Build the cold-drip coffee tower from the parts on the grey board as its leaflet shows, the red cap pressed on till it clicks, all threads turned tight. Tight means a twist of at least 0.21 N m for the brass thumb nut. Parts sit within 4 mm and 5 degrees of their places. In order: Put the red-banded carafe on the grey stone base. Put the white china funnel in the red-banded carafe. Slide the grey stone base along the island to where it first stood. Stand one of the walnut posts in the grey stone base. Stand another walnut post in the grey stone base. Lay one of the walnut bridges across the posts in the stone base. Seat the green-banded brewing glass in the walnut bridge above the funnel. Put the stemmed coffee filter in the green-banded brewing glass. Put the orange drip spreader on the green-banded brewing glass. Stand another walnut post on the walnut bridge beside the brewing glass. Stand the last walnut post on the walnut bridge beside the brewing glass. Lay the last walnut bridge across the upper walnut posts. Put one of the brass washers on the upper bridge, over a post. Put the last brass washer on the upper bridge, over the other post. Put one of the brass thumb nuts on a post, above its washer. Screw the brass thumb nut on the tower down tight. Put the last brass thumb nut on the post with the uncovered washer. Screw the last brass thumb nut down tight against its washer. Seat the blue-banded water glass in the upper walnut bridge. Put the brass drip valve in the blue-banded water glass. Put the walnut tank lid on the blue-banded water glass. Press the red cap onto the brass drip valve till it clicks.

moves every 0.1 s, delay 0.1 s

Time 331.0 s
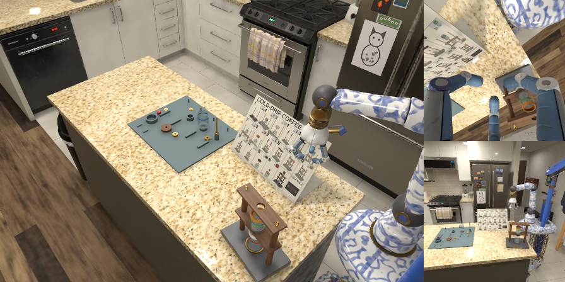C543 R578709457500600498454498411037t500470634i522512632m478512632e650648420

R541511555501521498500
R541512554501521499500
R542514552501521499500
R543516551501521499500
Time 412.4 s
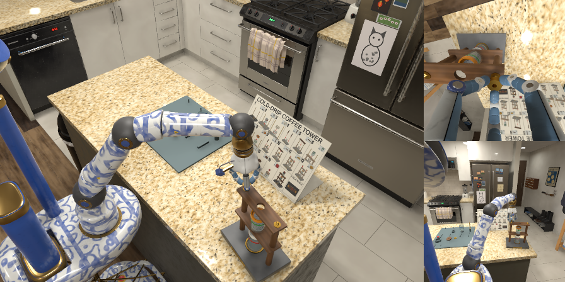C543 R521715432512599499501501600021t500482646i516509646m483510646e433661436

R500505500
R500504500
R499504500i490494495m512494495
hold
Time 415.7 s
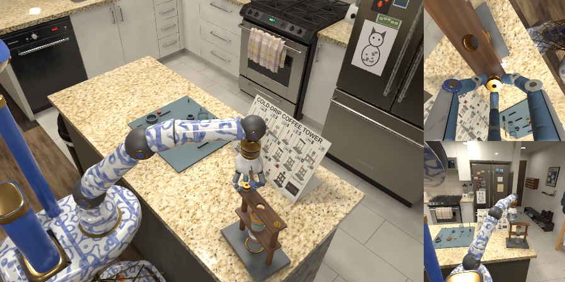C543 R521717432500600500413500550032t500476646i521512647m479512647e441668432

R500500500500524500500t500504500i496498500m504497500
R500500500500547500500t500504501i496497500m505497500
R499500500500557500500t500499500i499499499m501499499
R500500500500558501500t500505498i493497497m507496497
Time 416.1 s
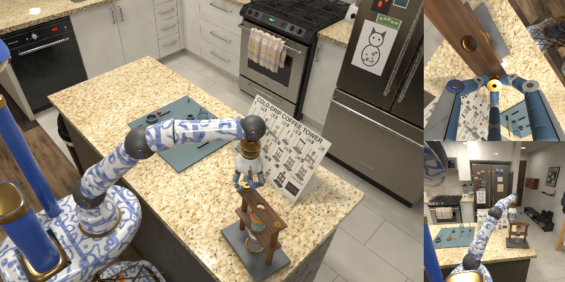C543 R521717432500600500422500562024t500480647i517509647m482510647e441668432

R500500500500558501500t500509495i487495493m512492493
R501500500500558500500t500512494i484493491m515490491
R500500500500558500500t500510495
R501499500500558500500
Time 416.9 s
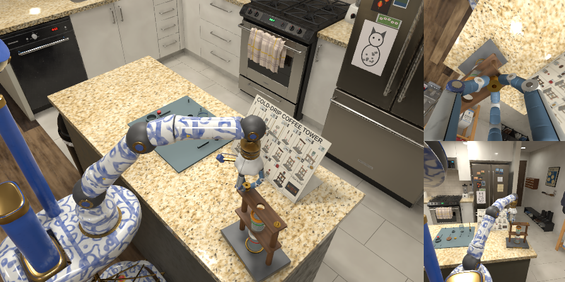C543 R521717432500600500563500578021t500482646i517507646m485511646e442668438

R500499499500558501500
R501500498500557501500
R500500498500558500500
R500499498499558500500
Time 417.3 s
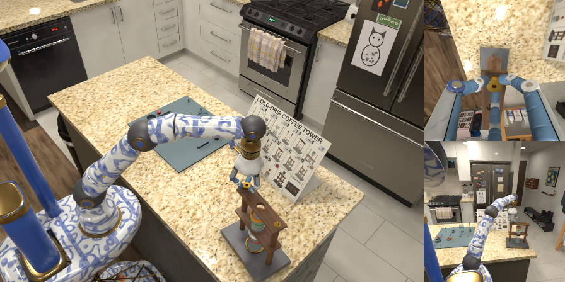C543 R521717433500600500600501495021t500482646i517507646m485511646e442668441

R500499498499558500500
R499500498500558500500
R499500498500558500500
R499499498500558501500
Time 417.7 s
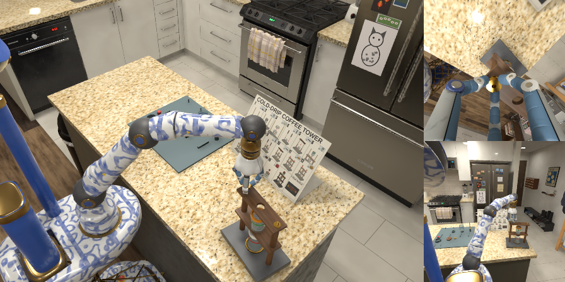C543 R521717433500600500563500422021t500481646i517507646m484510646e442669444

R499499499500558501500i483496492m512490493
R499500499500558500500
R499500499500558500500
R499499499500558501500
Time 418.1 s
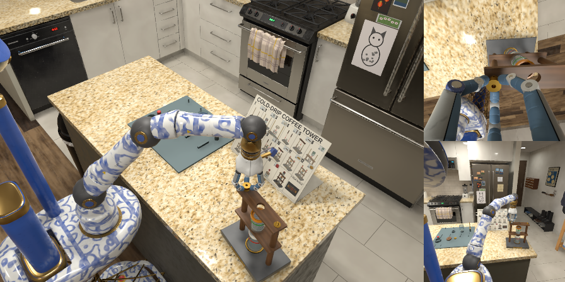C543 R522717432500600500494500400021t500481646i516507646m484510646e443670446

R499499499500558501500
R499500499499558500500
R499500500499557500500i486496493m515491492
R499499500500552501500
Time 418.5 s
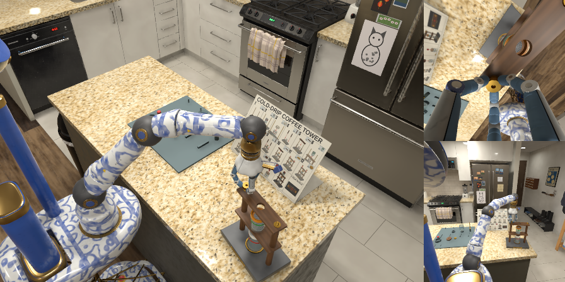C543 R521717432500600500416500446021t500481646i515507646m483509646e443671449

R500499500500532500500
R500500500500512500500
Rt500508497i488496494m513493494
Rt500506498i490497496m511494495
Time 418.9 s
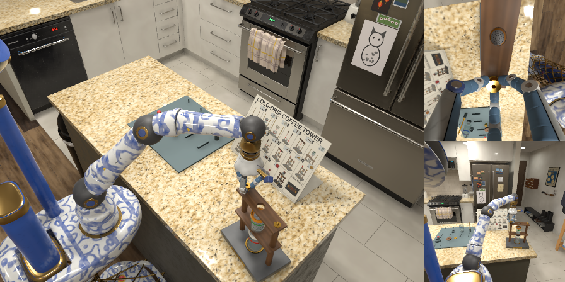C543 R521717432500600500400500492021t500481646i515508646m483510646e444671451

R500499500t500504498i493498497m508496496
Rt500501499i498499499m502498499
Rt500500499i500500499m499500500
Rt500499500i501500500m499500500
Rt500498500i501501500m499501500
Rt500498500i502501500m498501500
Rt500497500i502502500m497501500
Rt500499500m498501500
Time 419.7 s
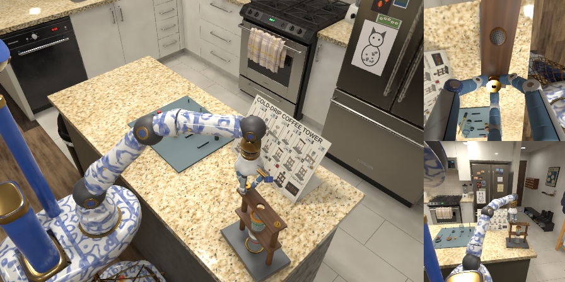C543 R521717432500600500400500492028t500478646i518509646m480512647e444672450

Rt500498500i503503500
hold
Rt500498501
hold
R500499501500495500500m499500500
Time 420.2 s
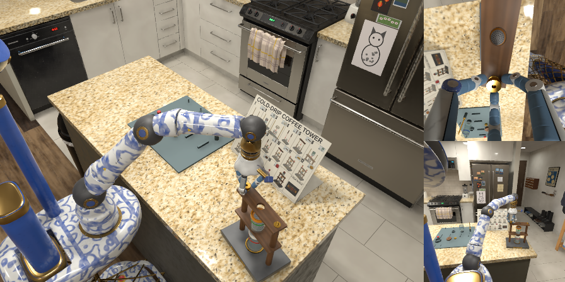C543 R521717432500600500400500492032t500476646i521511646m479512647e444672450

R500499502500475500500
R500499501500454500500
R500499500500444499500
R500499500500442499500
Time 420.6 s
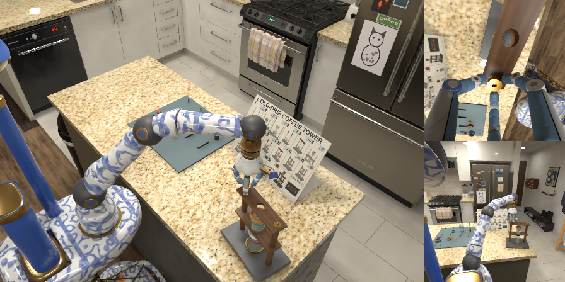C543 R521717433499600500409499459033t500475647i521512646m478512647e444671449

R499500501500442500500
R500500501500442500500
R500500500500442500500
R500499500501443500500
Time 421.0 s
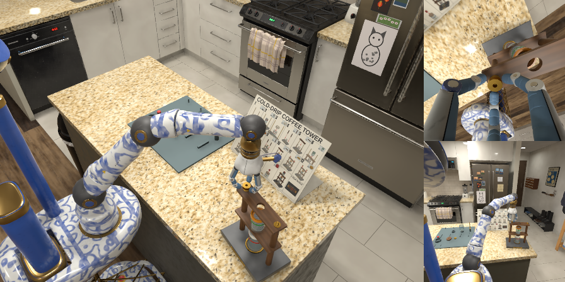C543 R521717433500600500469500405033t500475647i521512646m478512647e443670447

R500500500501443500500
R500500500500442500500
R500500500500442500500
R500499500500443500500
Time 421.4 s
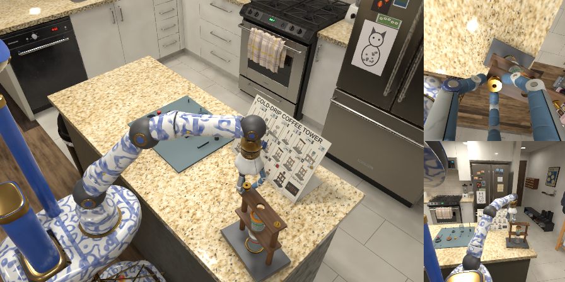C543 R521717433500600500550500413033t500475647i521512646m478512647e442669444

R500500500501443500500
R499500500501442500500
R499500500500442500500
R500499500500442499500
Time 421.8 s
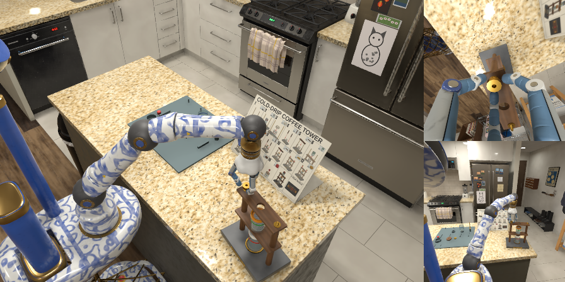C543 R521717433500600500598500479033t500475647i521512646m478512647e442668441

R500500500500442500500
R500500500500443500500
R500500500500443500500
R500500500501442500500
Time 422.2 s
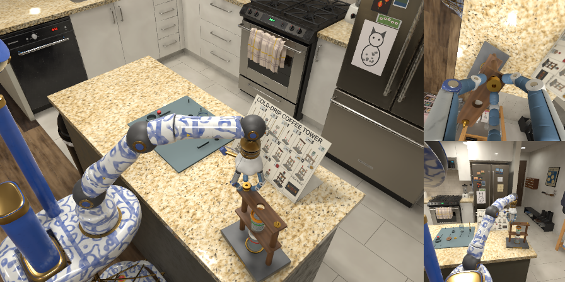C543 R521717433500600500586500550033t500475647i521512646m478512647e442668438

R500500500500442500500
R500500501500443500500
R500499501500443499500
R500499500501442499500
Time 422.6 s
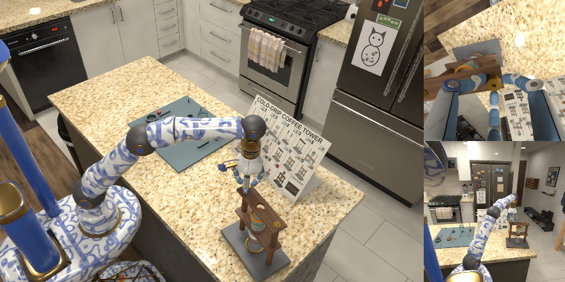C543 R521717433499600500510500599033t500475647i521512646m478512647e442668435

R500500500500442500500
R500500500500442500500t500504500i498499501m504498500
R500500500500442500500t500506500i497498501m505497500
R499499499500448499500i496498501m505497500
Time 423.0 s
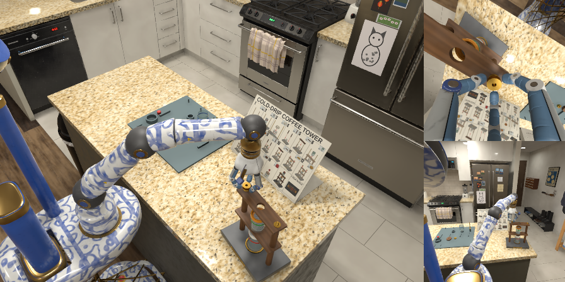C543 R521717433500600500441500581033t500475647i521512646m478512647e442668433

R499500500500468499500i495497500m505497500
R499500501500494500500t500500499i494497499m505497499
R500500501500524500500i497498499m501500499
R500500500500546500500t500507498i493497497m507497497
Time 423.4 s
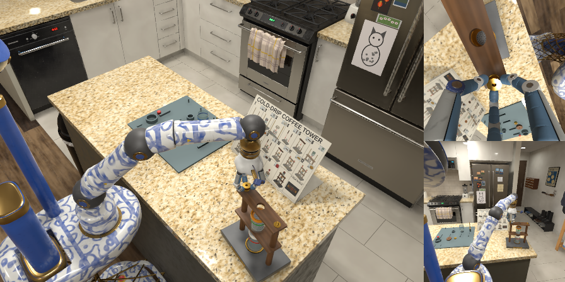C543 R521717433500600500407500536024t500479647i518510647m483509647e441668431

R500500500500556500500t500512496i488495494m510494494
R500500500500558501500t500515494i483493491m515491491
R500500500500558501500
R499500500500558500500i484492492m515491492
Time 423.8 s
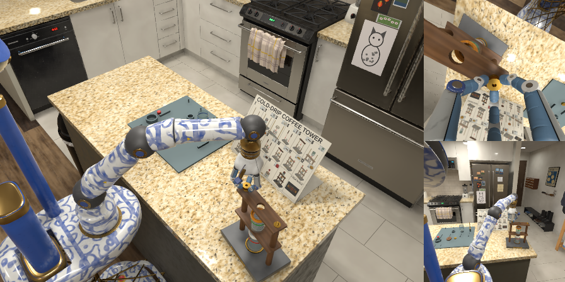C543 R521717433500600500454500589021t500480647i517509647m484508646e441668433

R499499501500558500500
R499499501500558500500
R500500501500558501500
R499500501500558501500
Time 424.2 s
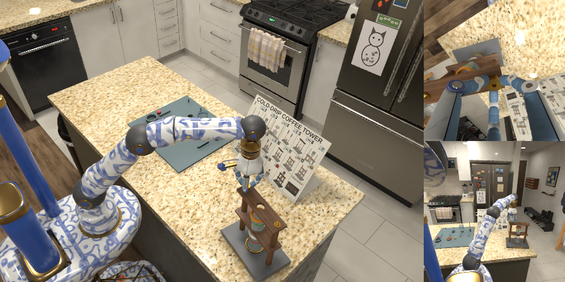C543 R521717432500600500536500593021t500481647i516509647m484508646e441668436

R500500501500558500500
R499500501500558500500i486491492m516492492
R499500501500558500500
R500500501500558501500
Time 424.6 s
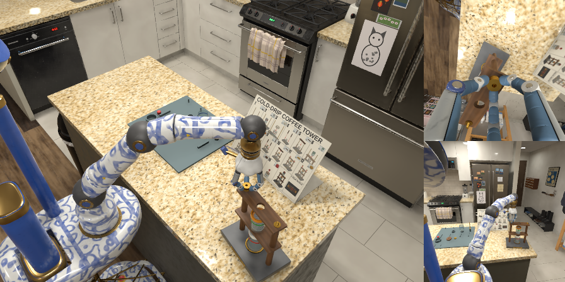C543 R521717432500600500594500535021t500481646i516510647m483508646e441668439

R500500501500558500500
R500500501500558500500
R500500501500558500500
R500500501500558501500
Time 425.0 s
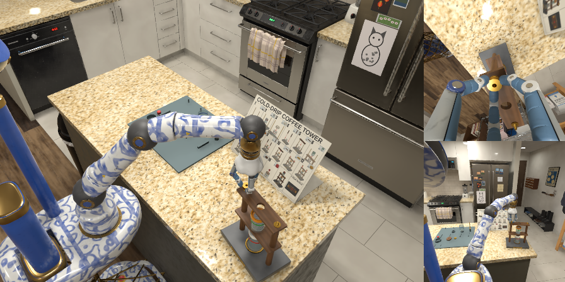C543 R521717432500600500589500454021t500481646i516509647m484508646e442668442

R500500501500558500500
R500500501500557500500
R500500501500558500500
R501500500500558500500
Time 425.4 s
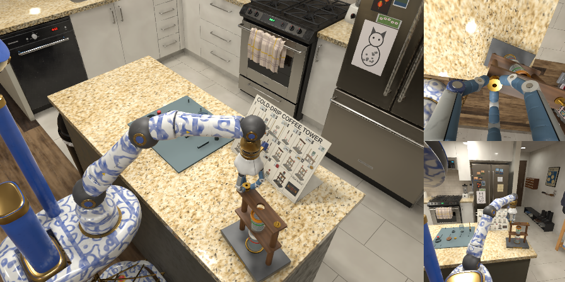C543 R521717433500600500525500403021t500482646i516510647m484509646e442669445

R501500500500558500500i485490492
R501500500500558500500
R501500500500558501500
R500500500500558501500
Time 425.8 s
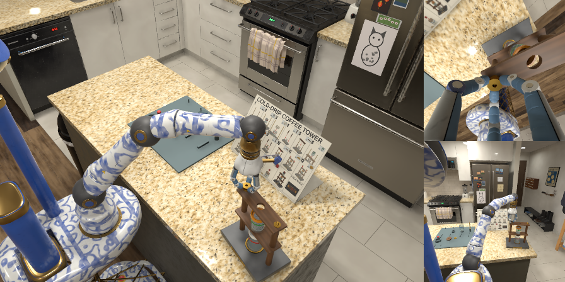C543 R521717433500600500444500417021t500482646i516509647m484509646e443670447

R500500500499558500500e502504511
R500500500499552500500
R500500500500532500500
R500500499500512500500
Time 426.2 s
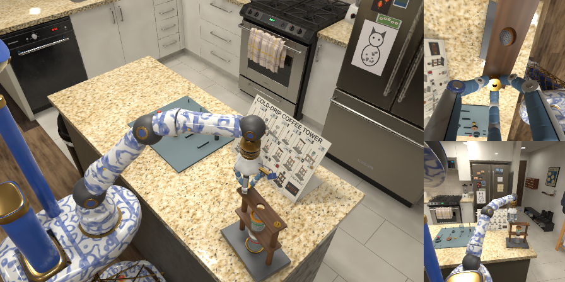C543 R521717433500600500403500475021t500481646i517509647m485509646e444672451

Rt500510496i486492493m512492494
Rt500508497i489493494m510493495
Rt500506498i491495496m508495497
Rt500502499i497498499m503499499
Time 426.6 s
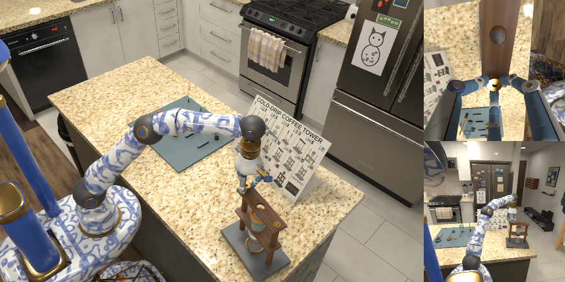C543 R521717433500600500400500494021t500481647i517509647m484509647e444672451

Rt500500499i501500500m500501500
Rt500499500i501501500m499501500
Rt500499500i502501500
Rt500498500i502501500m498501500
Rt500496499i504502499m496503499
R500499500t500496500i503502500m496503499
Rt500498500
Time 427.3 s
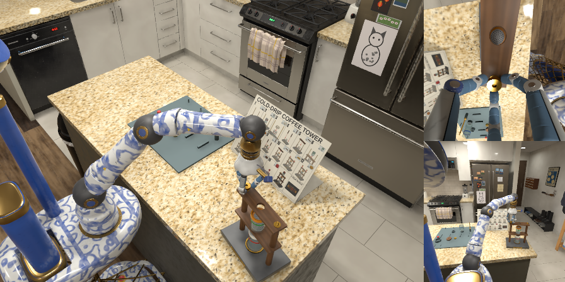C543 R521717433500600500400500494030t500477646i520511647m480511647e444672451

Ri501501500m499501500
R500500500
hold
R500500500500495500500
R500500500500475500500
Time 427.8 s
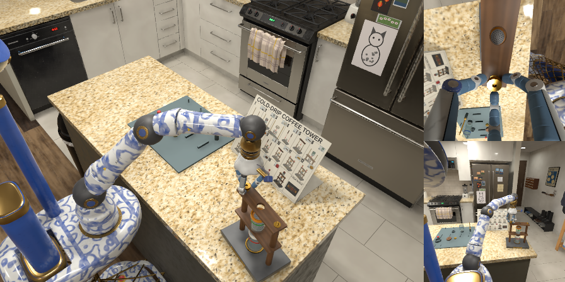C543 R521717433500600500400500493033t500475647i522512647m479513646e444672451

R500500499500454500500
R500500499500444500500
R499499500500442500500
R499499501501442500500
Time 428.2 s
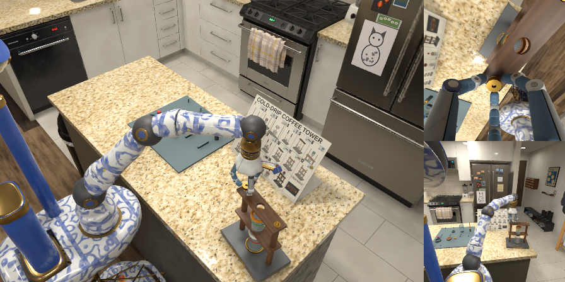C543 R521717432500600499425499434034t500475647i522512647m479513646e444671449

R500500500501442500500
R500500499500442500500
R500500500500442499500
R500499500501442499500
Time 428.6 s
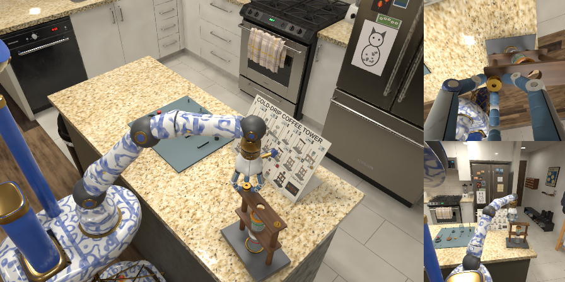C543 R521717432499600500489500401033t500475647i522512647m479513646e443670446

R500499500501442500500
R500500500500443500500
R500500501500442500500
R499500500500442500500
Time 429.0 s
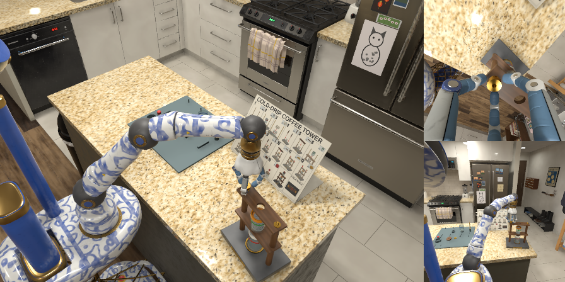C543 R521717433500600500567500425033t500475647i522512647m479513646e442669443

R500500500500442500500
R500500500500443500500
R500499500500443500500
R500500500501442500500
